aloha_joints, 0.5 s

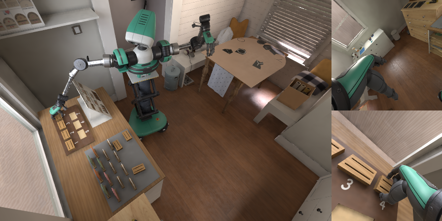R joints 75 107 -132 62 66 -13 75, 62 -856 39, -5 -8 -100, 19 -98 7, 29, tips 15 17 124, 15 77 125, 6 45 63, -10 43 56, -22 42 51. L joints 123 76 -59 99 93 -115 23, 343 393 591, 0 0 -100, -100 0 0, 96, tips 15 12 123, 21 -106 124, 4 -106 125, -13 -107 122, -28 -104 102. Torso joints 340. Base. Camera 1201 -421 1268, -52 32 -79, 44 89 6
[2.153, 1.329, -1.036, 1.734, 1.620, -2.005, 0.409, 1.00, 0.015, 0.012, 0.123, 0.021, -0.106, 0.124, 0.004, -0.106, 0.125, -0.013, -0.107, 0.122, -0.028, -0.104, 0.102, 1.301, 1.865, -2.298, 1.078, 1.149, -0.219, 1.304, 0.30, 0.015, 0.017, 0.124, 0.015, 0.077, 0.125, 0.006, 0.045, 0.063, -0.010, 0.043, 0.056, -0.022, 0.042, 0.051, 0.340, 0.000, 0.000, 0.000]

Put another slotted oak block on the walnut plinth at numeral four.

[2.153, 1.327, -1.037, 1.736, 1.620, -2.006, 0.411, 1.00, 0.015, 0.012, 0.123, 0.021, -0.106, 0.124, 0.004, -0.106, 0.125, -0.013, -0.107, 0.122, -0.028, -0.104, 0.102, 1.284, 1.789, -2.346, 0.959, 1.831, -0.229, 0.701, 0.15, 0.016, 0.028, 0.123, 0.016, 0.065, 0.124, 0.006, 0.044, 0.064, -0.010, 0.042, 0.056, -0.021, 0.042, 0.052, 0.341, 0.000, 0.000, 0.000]
